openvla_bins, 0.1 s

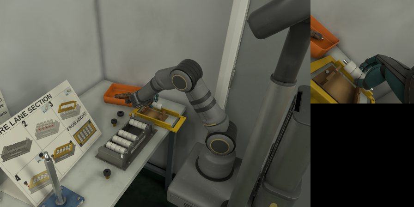R -11 2 1279, 15 56 82, 43 -78 45, 23, tips 13 23 104, 20 58 105, 5 58 105. Base. Camera 1582, 3 -81 -58

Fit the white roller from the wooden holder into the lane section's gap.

120 136 113 120 126 130 25 128 128 128 128 128 128 128 128 128 128 128 128
